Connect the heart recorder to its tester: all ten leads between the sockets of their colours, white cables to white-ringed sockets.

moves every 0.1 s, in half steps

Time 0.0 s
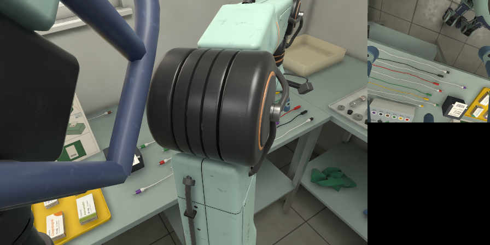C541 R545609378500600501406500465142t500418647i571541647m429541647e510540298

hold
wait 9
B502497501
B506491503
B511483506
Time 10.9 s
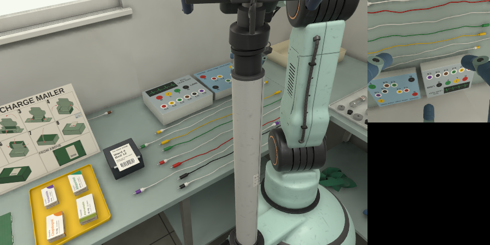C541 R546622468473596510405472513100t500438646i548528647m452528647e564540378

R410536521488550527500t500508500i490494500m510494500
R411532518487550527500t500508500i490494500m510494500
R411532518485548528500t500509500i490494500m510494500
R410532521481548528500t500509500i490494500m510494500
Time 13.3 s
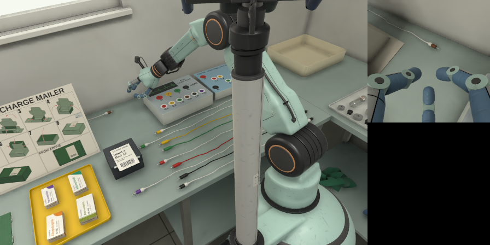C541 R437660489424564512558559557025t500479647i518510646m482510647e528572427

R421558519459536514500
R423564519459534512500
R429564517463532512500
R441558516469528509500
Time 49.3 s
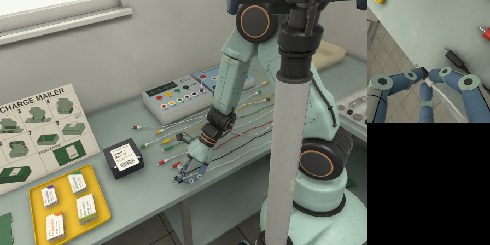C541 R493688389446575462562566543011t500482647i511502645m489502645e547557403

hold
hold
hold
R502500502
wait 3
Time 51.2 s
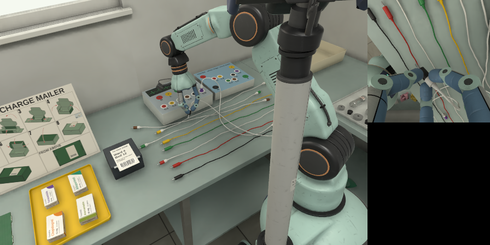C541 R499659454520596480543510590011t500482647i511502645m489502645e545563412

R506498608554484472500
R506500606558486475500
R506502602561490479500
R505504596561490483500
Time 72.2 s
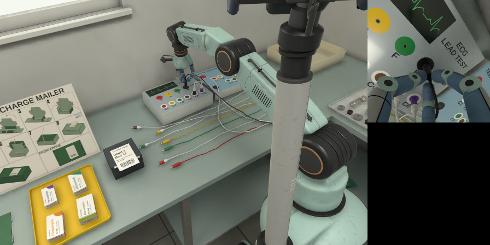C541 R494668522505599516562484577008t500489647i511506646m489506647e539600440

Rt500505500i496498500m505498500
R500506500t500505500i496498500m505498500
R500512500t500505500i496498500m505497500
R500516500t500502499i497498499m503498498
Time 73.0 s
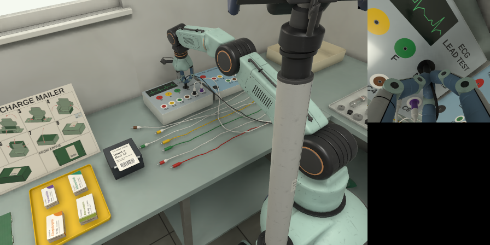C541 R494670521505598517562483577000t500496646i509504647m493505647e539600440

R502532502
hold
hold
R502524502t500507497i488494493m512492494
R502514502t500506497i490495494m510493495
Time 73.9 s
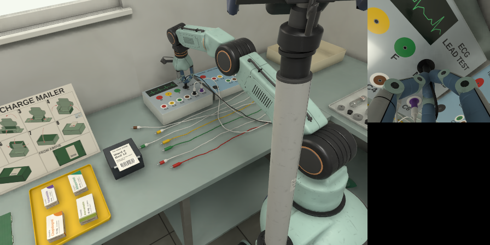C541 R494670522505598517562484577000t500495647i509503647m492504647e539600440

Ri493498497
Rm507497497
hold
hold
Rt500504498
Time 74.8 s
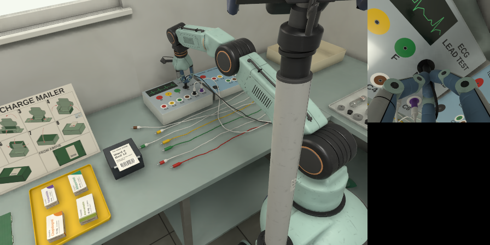C541 R494669522505598517562484577001t500494647i509504648m492504648e539600440

hold
hold
R502496500t500503498i495498497m505497497
R502494502t500496499i500501498m500501498
Rt500489500i505504499m493504499
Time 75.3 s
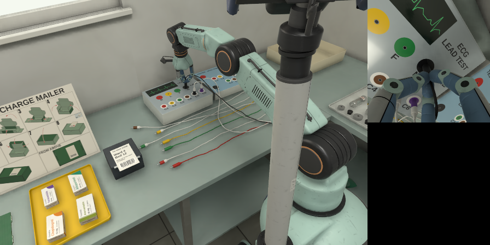C541 R494669522505598517562484577002t500493647i509504647m491504648e539600440

R500496500t500488500i508506500m492506499
Rt500490500m491506499
Rm493505500
Rm495504500
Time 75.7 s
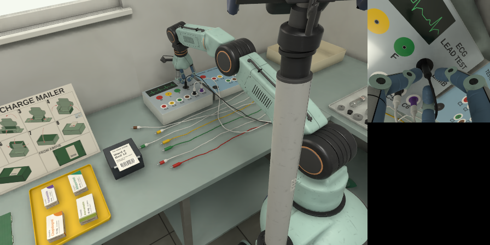C541 R494668522505598517562484577022t500481647i516509647m483509646e539600440

hold
hold
hold
R500502500
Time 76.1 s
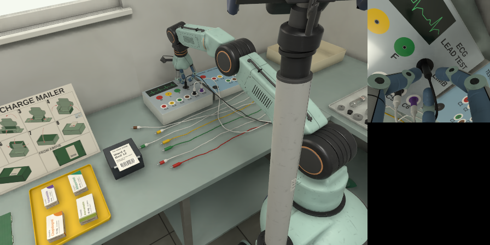C541 R494668522505598517562484577025t500480646i517510647m481511646e539600440

Rm501500500
R502502500m501500501
Rm502499501
hold
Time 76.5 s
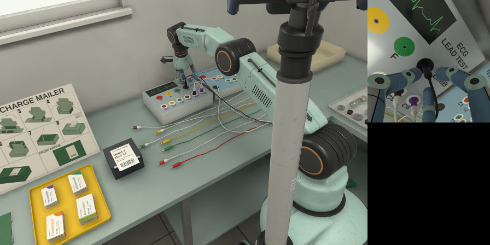C541 R494669522505598517562484577025t500480646i517510647m481511647e539600440

Rm502499500
hold
hold
Rt500501500i497498499m503498499
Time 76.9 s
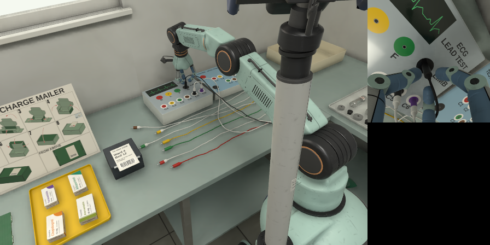C541 R494669522505598517562484577024t500480646i517510647m483510647e539600440

R500502500498500502500t500505498i492496496m507495496
R502500500493500509500t500502499i496498498m504498498
R502498502489498515500t500506498i492496497m507496497
R500498502491498511500t500499501i501500501m499501501
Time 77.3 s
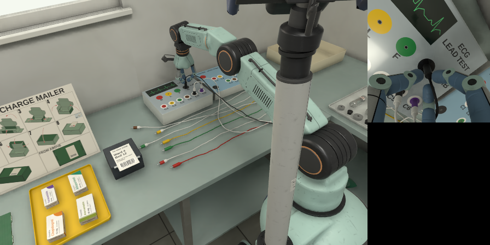C541 R494669522499599512562491578013t500484645i511507644m488507644e541601441

R500500502496500504500t500503499i497498499m503498499
Rt500497502i506503503m495503503
Ri505503502
Rt500502501i499500502m501500502
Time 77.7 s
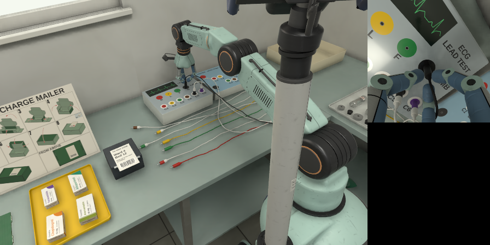C541 R494669522497599511563493578016t500483646i513507646m487508646e542602442

R500500498t500504501
Rt500505500m504498500
Rt500505500i495497500m505497500
Rt500506500i495497500m505497500
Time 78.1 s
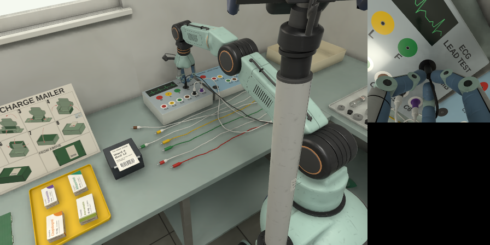C541 R494669522498599511563493578009t500487647i510506647m489506647e542601442

Rt500505500i495497500m505497500
Rt500505500i499499500m505497500
R502506500t500506500m502500499
R502514500
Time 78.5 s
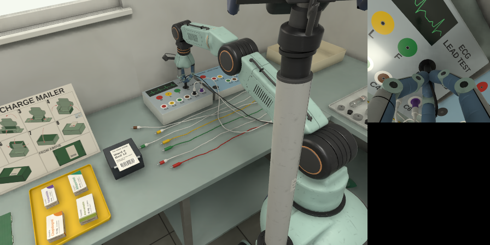C541 R494668522497599511563493578001t500493648i509504648m492504648e542601442

R500518500t500505497i492496496m508496496
R500522502t500507495i486493493m513492493
R502524502t500508495i485492492m514491493
R502530502i484492491m514492492
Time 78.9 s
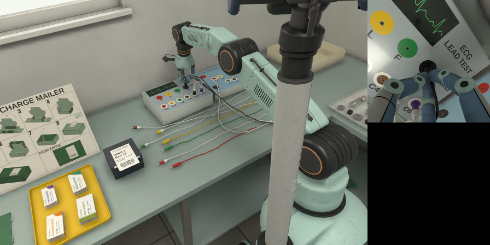C541 R494670522497599511563493578000t500495646i509504648m493504647e542601441

R500534502t500509495i483492491m515491491
R500540502498500498500t500510494i482492490m516491491
R498540502t500511494i481492489m517490490
Rt500512493i479491488m517490489
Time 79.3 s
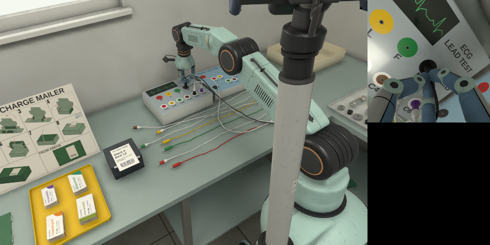C541 R494670521498599512563492578000t500495646i510503648m494504647e541601441

Rt500513493i478491487m518489488
Ri477490486m519489487
Ri478490487m519489488
R500528504t500510495i481492490m516491491
R500518504t500508496i484494492m513492493
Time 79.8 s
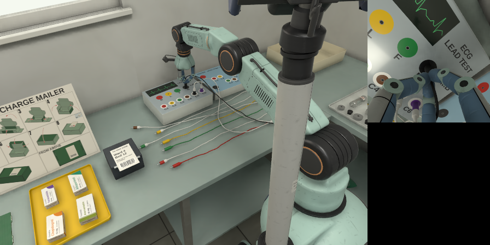C541 R494670521498599512563492578000t500495646i510502648m494504647e541601441

R500506502t500507497i485495493m512493494
R500498502t500506497i487496494m511494495
R500498502i488496494m510495495
R500498502t500505497i489497494m509495495
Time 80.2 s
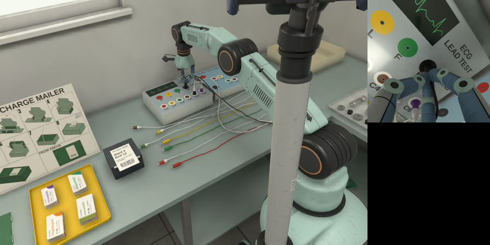C541 R494669522498599511562493578000t500494647i510502648m493503648e541601442

Rt500505498i489497495
Rm508496496
Rt500504498i490498496
R500498500t500500499i494500497m504499497
R500496502t500492499i501504498m496503498
Rt500487500i506507499m491506499
Rt500488500i508507499m491507499
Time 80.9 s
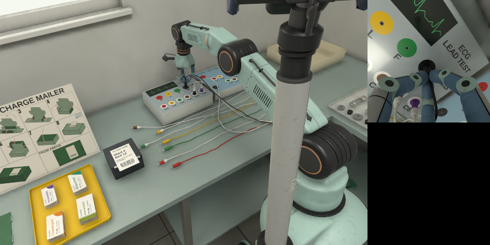C541 R494669522498599511563493578007t500488646i510505647m490505646e541602442

Ri507505500m491506500
Rm493505500
Ri501501500
hold
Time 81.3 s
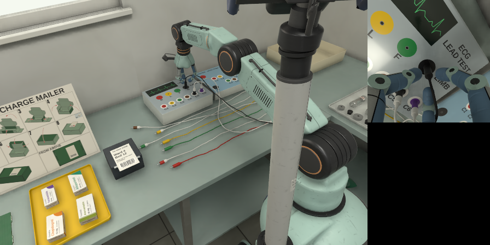C541 R494669522498599511563493578024t500480646i517510647m482510646e541602442

hold
Rm500501500
R500498500m501500500
R500484500500502500500
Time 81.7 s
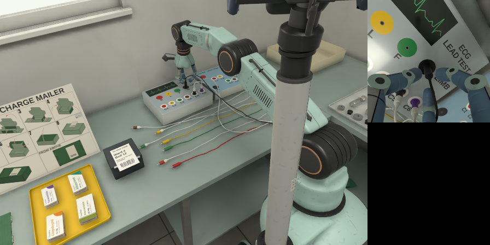C541 R494668522498599511563493578025t500480646i517510647m480512646e541602442

R498466496498504502500m502499500
R486452481495508508500
R471448460491516515500m502499500
R449458438488524521500
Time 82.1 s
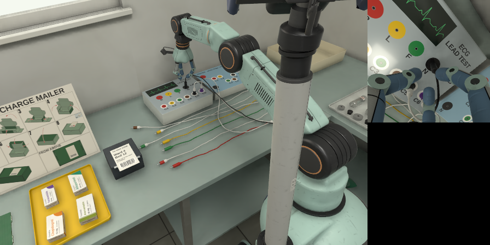C541 R492661519494600508566498575024t500480646i517510647m482511646e542596440

R435474419486528525500
R431494411484530527500
R429508409482532529500
R431522413482532529500
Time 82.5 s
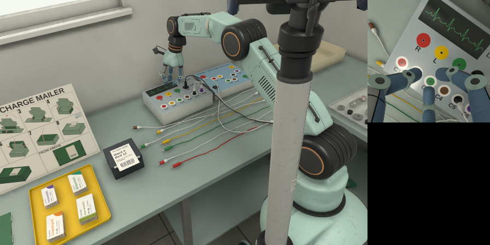C541 R478657501477597500579519558023t500480646i517510647m483510646e543581430

R431530413482532529500
R433536415482532529500
R435542417482532529500
R440550422482530527500
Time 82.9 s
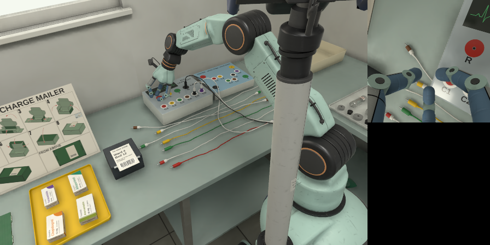C541 R461664480454588496584545530023t500480646i517510647m483510646e542573423

R444558430484528525500
R451564440486524523500
R460566449488522521500
R471562462491518517500
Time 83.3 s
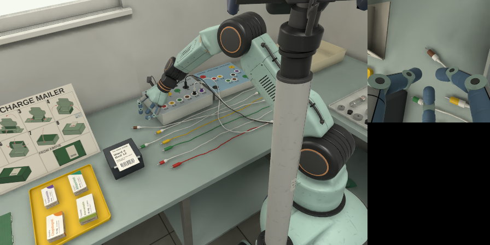C541 R451675468440580496579560511023t500480646i517510647m483510646e538575420

R480552473495512512500
R489530487496506506500
R496510496
hold
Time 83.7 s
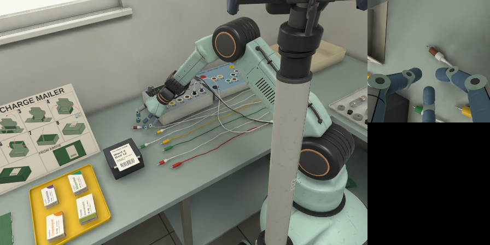C541 R447684463435576498576565502023t500480646i517510647m483510646e535578421

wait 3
R500498500
R498498500
hold
hold
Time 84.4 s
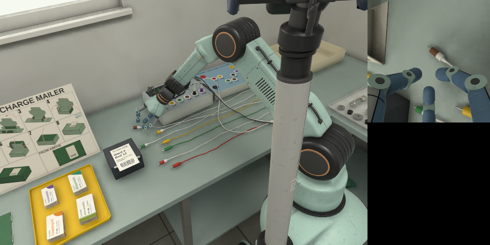C541 R447684463435576498576565502023t500480646i517510647m483510646e535578421

hold
R485512513500506500500t500502499i497498499m502499499
R470526524500512500500t500507497i490494495m508495496
R466534527500514500500t500503499i496498498m503498499
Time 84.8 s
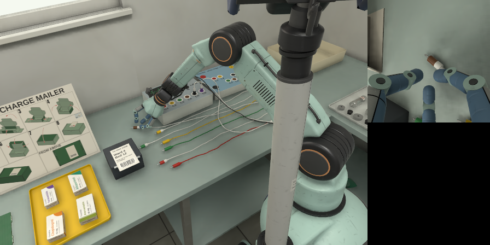C541 R444687465435576501576565499018t500483645i514508646m485509645e533581422

R472532522500512502500t500507497i491495495m509494496
R483526513t500496502i504502503m496502503
R492522505t500502499i497498499m502498499
R496520502t500496502i506503503m495503503
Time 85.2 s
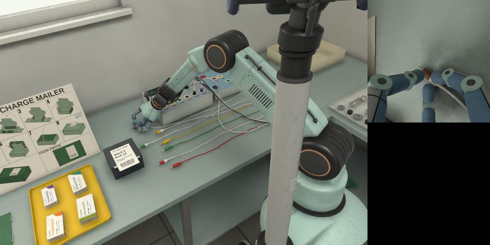C541 R439694469434575504575566495011t500485645i510506644m488507645e529587424

R496518502i505503502
R498512500t500497502i506504503m496503502
Ri504504502m498503502
R500506500i505505503m497504503
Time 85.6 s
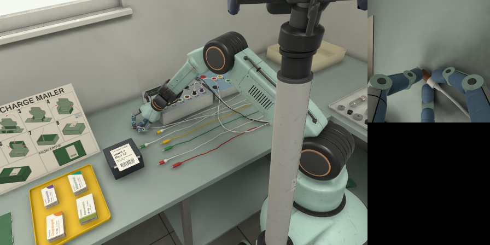C541 R439695469434575505575566495015t500482646i513506645m486506645e529589424

Rm497505503
Ri489495498m511496498
Ri483492492m518493490
hold
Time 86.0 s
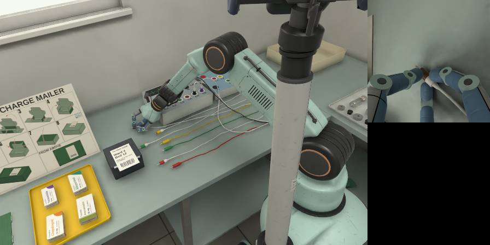C541 R439695469434575504575566495011t500482647i511502645m489502645e529589424

Ri486498492m516497491
Ri486500493m514500493
hold
hold
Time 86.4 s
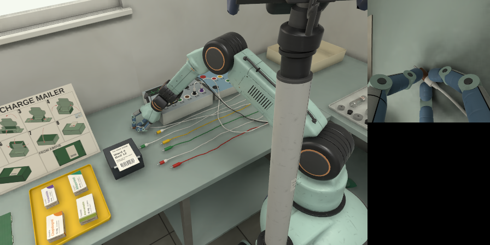C541 R439695469434575504575566495011t500482647i512501645m489501644e529589424

Ri485500493
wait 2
R500494500
R500488500
R500482500
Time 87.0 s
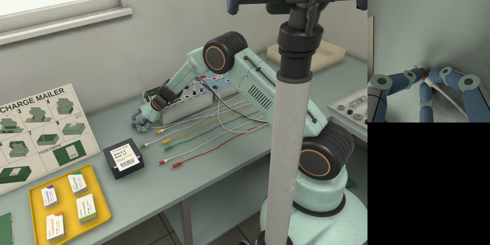C541 R439694469434575505575566495011t500482647i511503645m489502644e529588424

R500478500
R500472500
R500470500
R500480500
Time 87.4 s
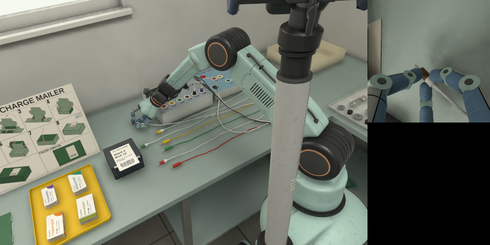C541 R439688469434575505575566495011t500482647i511503645m489501644e530585423

hold
hold
R500500500
hold
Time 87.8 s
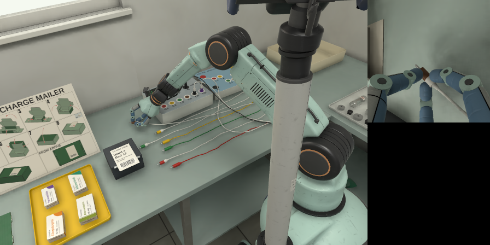C541 R439688469434575504575566495011t500482647i511504645m489501644e531584423

hold
R508480505503496486500
R519460511506490471500
R529444518511488461500
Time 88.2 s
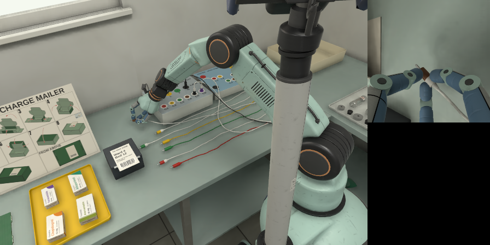C541 R441683470442581504581559499011t500482647i511504645m489501644e531582421

R536440521513486455500
R540438527512484451500
R544440529514484449500
R544446529514484449500
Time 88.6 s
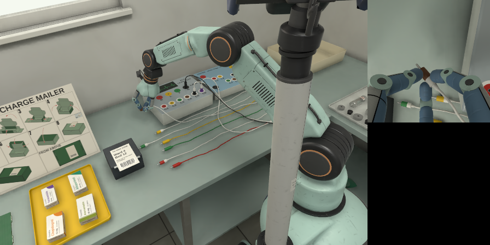C541 R450671475471595508595528514011t500482647i511505645m490501643e531580419

R546450528512484449500
R548460528512484449500
R551464530512484449500
R554474530512484449500
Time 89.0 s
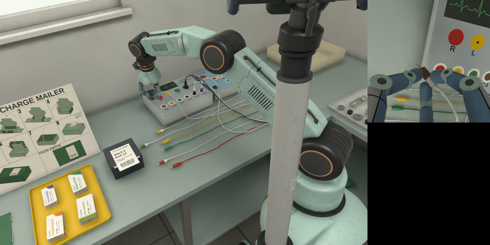C541 R460662481502599515597495525011t500482647i511505645m490501643e526586419

R561482531512482449500
R565492533512482449500
R567498535512482449500
R567504537512482449500
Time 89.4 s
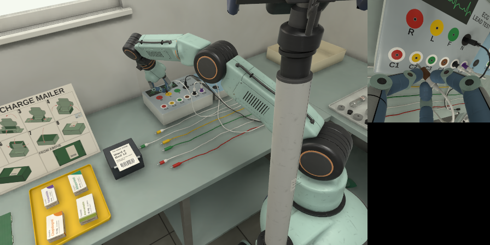C541 R476658490538588528582454534011t500482647i511505645m490501643e522594420

R569512537512482449500
R567524535510484451500
R563536533509486457500
R542542523506490471500
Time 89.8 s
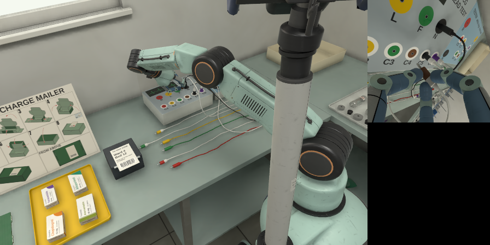C541 R489661498559570540560429537011t500482647i511505645m490501643e520599422

R521538510503494486500
R508524501
R502510498500500498500
hold
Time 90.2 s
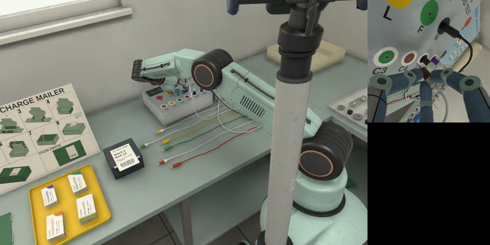C541 R494667500564563544551422537011t500482647i511505645m490501643e520601423

hold
hold
hold
hold
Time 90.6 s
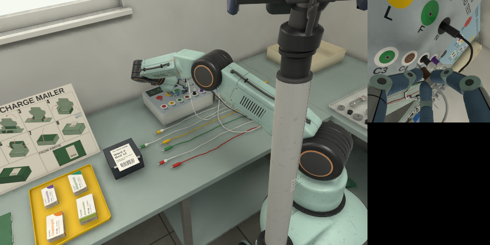C541 R494667500564563544551422537011t500482647i511505645m490501643e520601423

R500506502496500500500
R500514502494500502500
R500516502494500502500
R498512500496500500500
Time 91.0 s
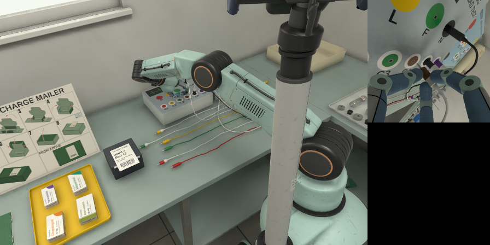C541 R494669500564565541552424539011t500482647i511505645m490501643e520603423

R498510500
R500508500
R500508500
R500508500
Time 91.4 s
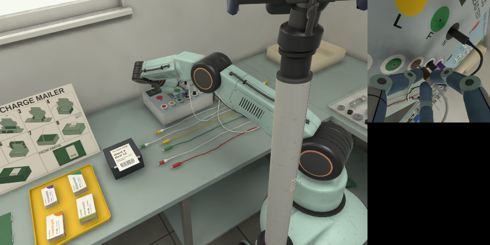C541 R494671500564565541552424540011t500482647i511505645m490501643e519604424

hold
hold
hold
R500498500
